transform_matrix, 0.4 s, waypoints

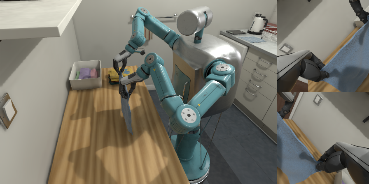R 493 -118 289, 11 1 -99, 98 14 11, 0, tips 17 40 125, 22 53 126, 4 44 125. L 495 115 277, 12 -1 -99, -98 14 -12, 0, tips 16 -39 125, 21 -51 126, 4 -51 125. Base. Camera 613 806 772, -21 -80 -56, -97 25 0
right matrix: -0.137 0.984 0.110 0.493 0.991 0.137 0.015 -0.118 -0.001 0.111 -0.994 0.289; gripper: 0.000; thumb: 0.017 0.040 0.125; index: 0.022 0.053 0.126; middle: 0.004 0.044 0.125
left matrix: -0.142 -0.983 0.115 0.495 -0.990 0.142 -0.012 0.115 -0.004 -0.116 -0.993 0.277; gripper: 0.000; thumb: 0.016 -0.039 0.125; index: 0.021 -0.051 0.126; middle: 0.004 -0.051 0.125
base: 0.000 0.000 0.000

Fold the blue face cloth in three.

right matrix: -0.138 0.990 0.039 0.510 0.990 0.137 0.008 -0.118 0.002 0.040 -0.999 0.262; thumb: 0.021 0.082 0.101; index: 0.018 0.024 0.110; middle: 0.006 0.033 0.117
left matrix: -0.142 -0.989 0.044 0.511 -0.990 0.143 -0.002 0.115 -0.004 -0.044 -0.999 0.250; gripper: 0.001; thumb: 0.021 -0.081 0.100; index: 0.018 -0.023 0.110; middle: 0.005 -0.037 0.117
